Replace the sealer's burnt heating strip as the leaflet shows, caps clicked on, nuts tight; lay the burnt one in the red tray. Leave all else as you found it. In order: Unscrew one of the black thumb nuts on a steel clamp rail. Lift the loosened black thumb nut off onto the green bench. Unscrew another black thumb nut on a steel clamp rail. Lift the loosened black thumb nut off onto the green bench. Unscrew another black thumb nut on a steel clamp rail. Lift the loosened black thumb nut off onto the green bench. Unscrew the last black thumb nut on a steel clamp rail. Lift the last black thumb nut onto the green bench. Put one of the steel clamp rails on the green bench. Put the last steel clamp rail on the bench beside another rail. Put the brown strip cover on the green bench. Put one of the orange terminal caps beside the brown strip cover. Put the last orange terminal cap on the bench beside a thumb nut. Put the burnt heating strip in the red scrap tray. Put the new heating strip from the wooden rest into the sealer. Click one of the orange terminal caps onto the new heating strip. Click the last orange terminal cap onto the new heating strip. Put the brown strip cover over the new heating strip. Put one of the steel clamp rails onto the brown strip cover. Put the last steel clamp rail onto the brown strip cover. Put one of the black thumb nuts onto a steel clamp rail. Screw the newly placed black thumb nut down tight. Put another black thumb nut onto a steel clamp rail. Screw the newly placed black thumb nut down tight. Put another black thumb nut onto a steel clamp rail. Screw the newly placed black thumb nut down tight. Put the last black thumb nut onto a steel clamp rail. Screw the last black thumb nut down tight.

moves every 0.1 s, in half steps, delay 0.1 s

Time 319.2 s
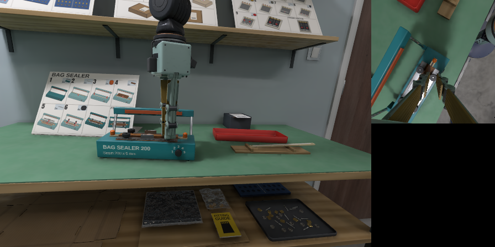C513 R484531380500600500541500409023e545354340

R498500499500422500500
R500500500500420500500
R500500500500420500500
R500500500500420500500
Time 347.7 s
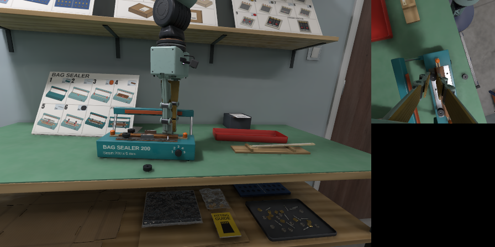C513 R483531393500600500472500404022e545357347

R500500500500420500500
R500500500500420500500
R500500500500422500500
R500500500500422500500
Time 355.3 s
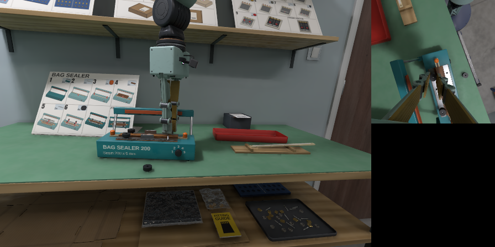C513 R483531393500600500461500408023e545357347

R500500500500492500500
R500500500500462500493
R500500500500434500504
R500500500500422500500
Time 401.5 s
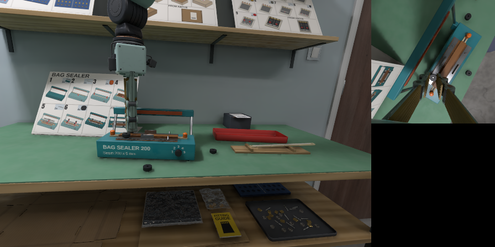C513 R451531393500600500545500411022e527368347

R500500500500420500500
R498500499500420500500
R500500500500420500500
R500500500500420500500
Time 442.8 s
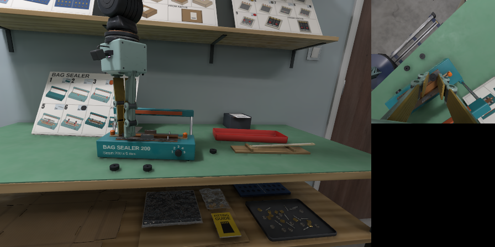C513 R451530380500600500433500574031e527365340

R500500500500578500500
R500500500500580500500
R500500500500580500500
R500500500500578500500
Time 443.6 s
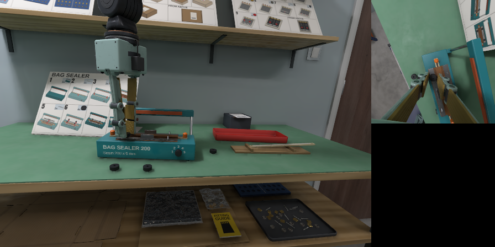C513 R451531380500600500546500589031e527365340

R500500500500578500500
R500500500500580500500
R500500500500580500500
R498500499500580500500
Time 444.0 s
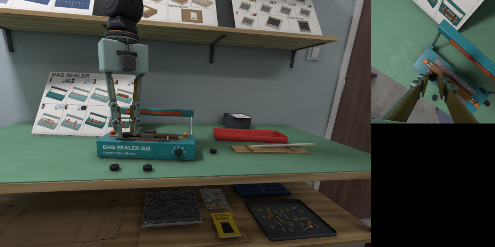C513 R451530380500600500588500547031e528365340

R500500500500578500500
R500500500500578500500
R500500500500580500500
R501500498499580502500
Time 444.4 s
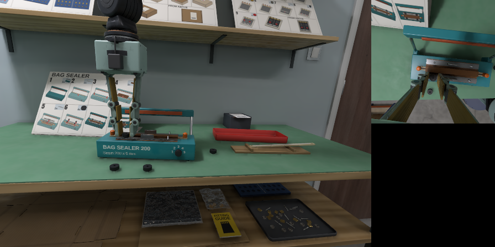C513 R451530380500600501599500489031e527365340

R501500498499578502500
R500500500500578500500
R499500502498580499500
R500500500500580500500
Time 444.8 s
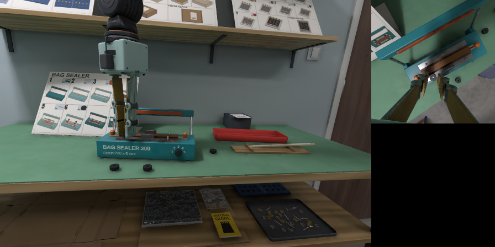C513 R451530380500600501576501435031e527365340

R500500500500566500500
R501500498500536500500
hold
R500500500
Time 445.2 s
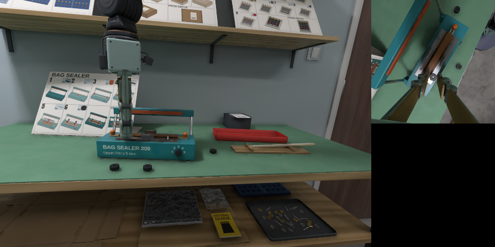C513 R451531380500600500538500408031e527365340

hold
R500500500500500500487
hold
hold
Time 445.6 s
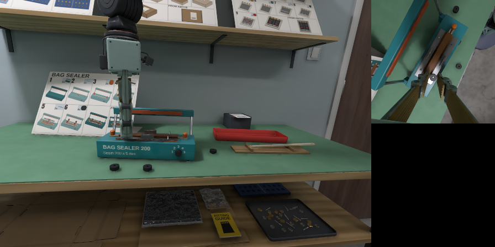C513 R451530380500600500538500407025e527365340

hold
R500500500500486500500
R500500500500456500493
R500500500500430500504
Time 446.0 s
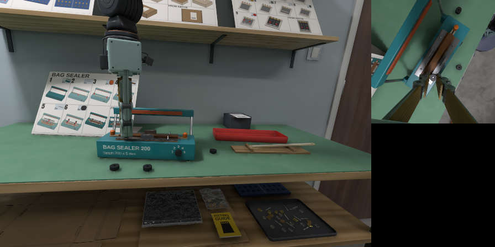C513 R451530380500600500546500411022e527365340

R500500500500422500500
R500500500500420500500
R500500500500420500500
R500500500500420500500
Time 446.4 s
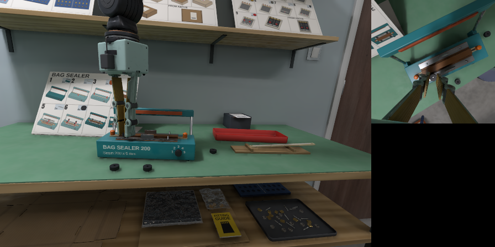C513 R451530380500600500588500452022e527365340

R500500500500422500500
R500500500500422500500
R500500500500420500500
R500500500500420500500
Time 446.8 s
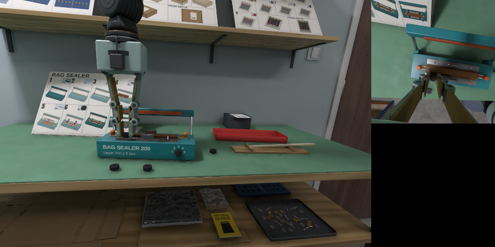C513 R451530380500600500600500510022e528365340

R500500500502420501500
R500500500502420501500
R500500500500422500500
R500500500501422498500
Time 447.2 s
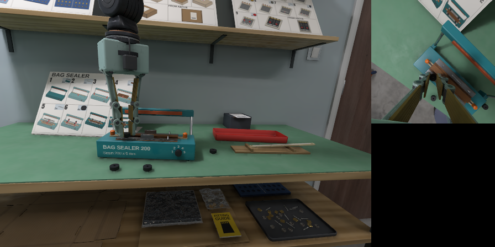C513 R451530380499600500576500565022e528365340

R500500500501420498500
R500500500500420500500
R500500500500420500500
R500500500502420501500
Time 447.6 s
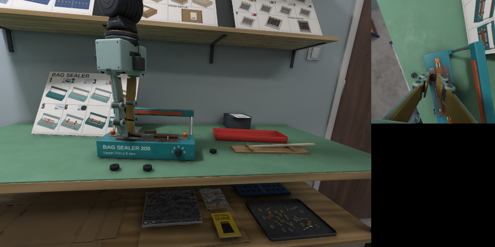C513 R451530380500600500526500597022e527365340

R500500500500422500500
R500500500500422500500
R500500500500420500500
R500500500502420501500
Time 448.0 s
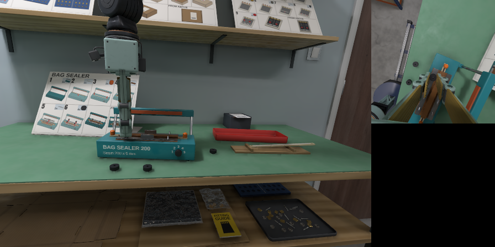C513 R451530380500600500467500594022e527365340

R500500500502420501500
R500500500500420500500
R500500500500422500500
R500500500500422500500
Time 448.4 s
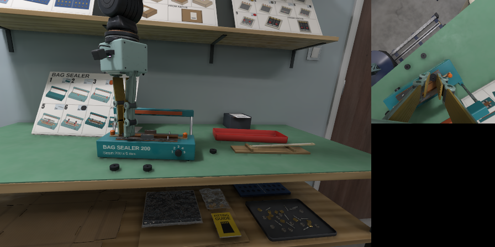C513 R451530380500600500419500558022e527365340

R500498500500420500500
R500498500502420501500
R500496500502422501500
R500496500500420500500
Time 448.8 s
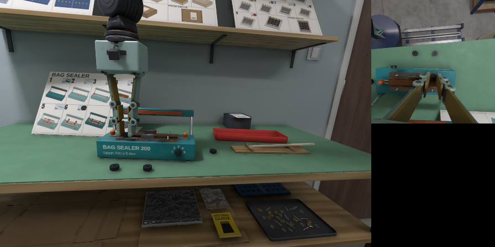C513 R451530380500600500400500502022e528365340

R500494500500420500500
R500494500500420500500
R500492500502422501500
R500496500500440500500
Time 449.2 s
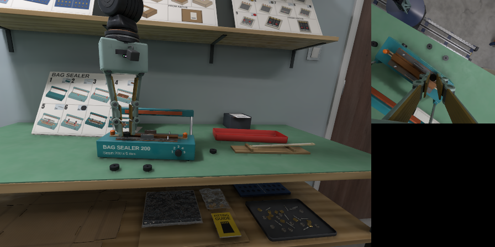C513 R451530380500600500417500445022e528365340

R500500500500470500500
hold
hold
R500484500
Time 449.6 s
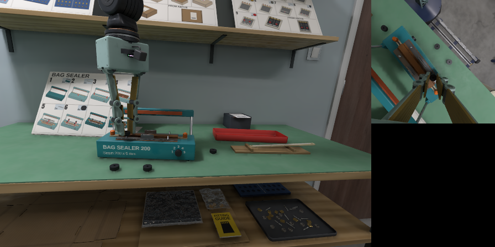C513 R451529380499600500430500429022e528364340

R499470496500504500500
R492464479500526500500
R483476459500548500500
R476494442499562498500
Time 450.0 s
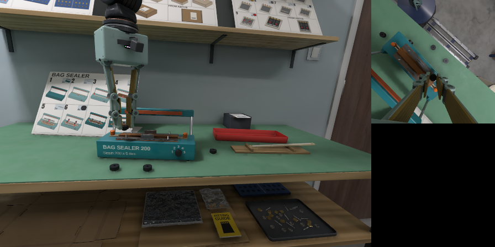C513 R450524377499600500421499439022e530362338

R472512435499568498500
R467528436498570499500
R466538441499570502500
R465550452499570502500
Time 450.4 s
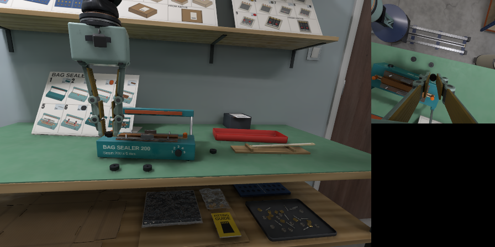C513 R443527364501600501401501486022e526363331

R465556462498568501500
R471560479497564503500
R479558487499556504500
R489548495501536504500
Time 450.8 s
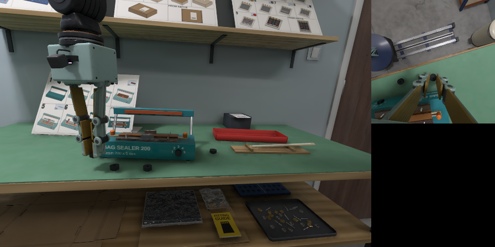C513 R437539357501600500406501535022e516370329

R496536499501518502500
R499524502499508502500
R499516502
R502508501
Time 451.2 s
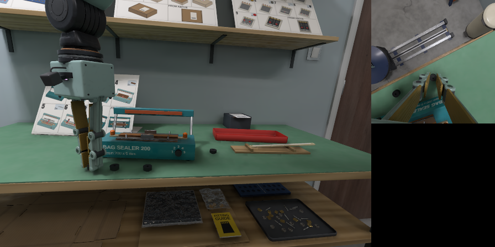C513 R436547356500600500412500547022e511375330

hold
R500502500
hold
R500502500500500500510
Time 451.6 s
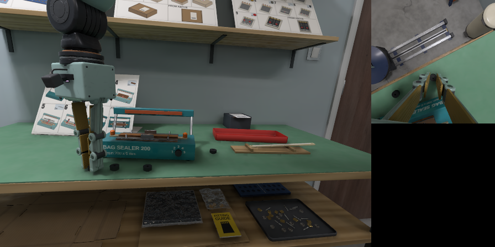C513 R436547356500600500412500547022e511375330

hold
hold
hold
hold
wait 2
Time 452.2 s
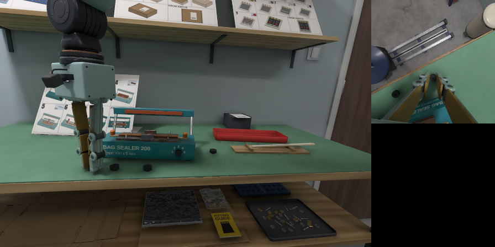C513 R436547356500600500412500547022e511375330

hold
hold
hold
R500484500
R502466501500504500500
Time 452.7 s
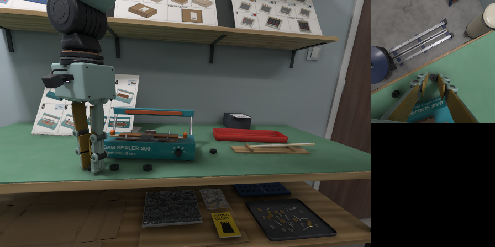C513 R436547356500600500412500547033e511375330

R518448503500520500500
R535438509500540500500
R557430519500556500500
R570428532498566499500
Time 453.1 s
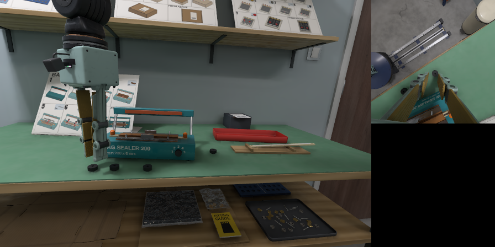C513 R440537357500600500420499560033e518368329

R579436549498568499500
R578446559499568498500
R570462565499564496500
R562476565499556496500
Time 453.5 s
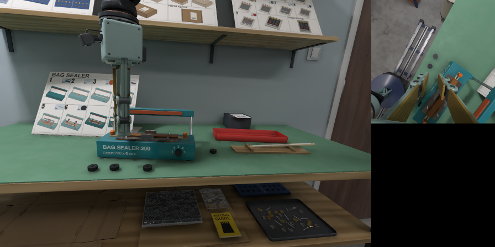C513 R455523367498600500459499591033e535357331

R547494558499546496500
R536508547501536496500
R519518527501524496500
R509520511501514496500
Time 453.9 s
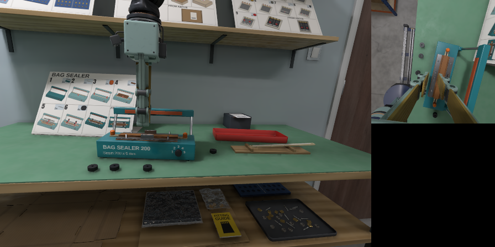C513 R466521379498600499494501600033e542355337

R501516502
R500506500
hold
hold
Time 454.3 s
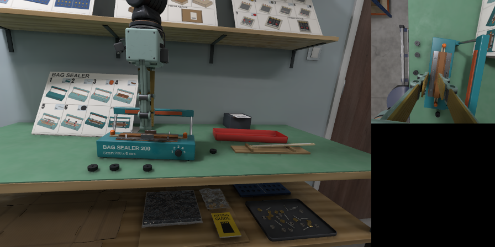C513 R467524380500600500500500600033e540356338

R500514500502500501487
R500526500
R500530500500500500500
R499524502
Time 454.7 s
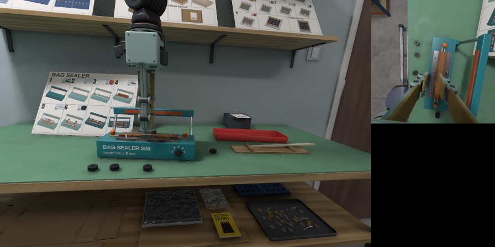C513 R467527380500600500500500600031e539357339

R500520500
R500516500
hold
hold
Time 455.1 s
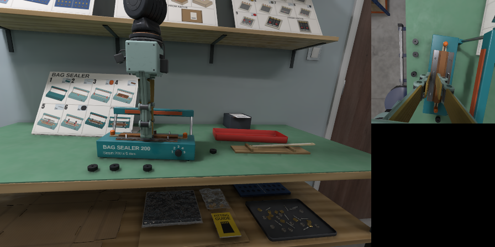C513 R467531380500600500500500600020e536359340

hold
hold
R500500500500500500480
hold
hold
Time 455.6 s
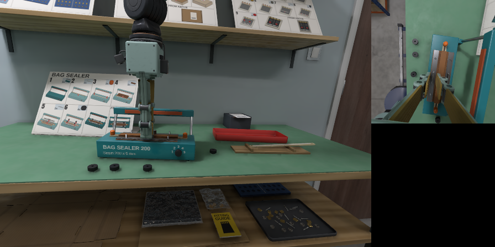C513 R467531380500600500500500600020e536359340

hold
hold
hold
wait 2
R500490500
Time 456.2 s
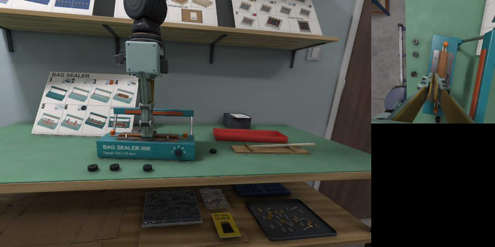C513 R467531380500600500500500600003e536359340

R500478500
R500468500
R497466497
R477466485
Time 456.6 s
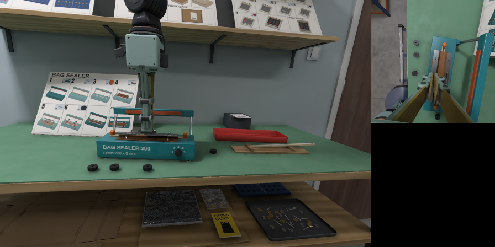C513 R467527380500600500500500600003e538357339

R452470471
R427488457
R411504450
R403516449
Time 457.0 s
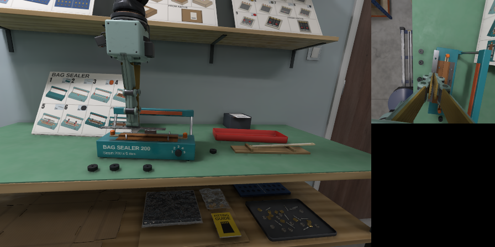C513 R456522373501600501500499600003e536358335

R403522454
R402526458
R403530462
R402534466
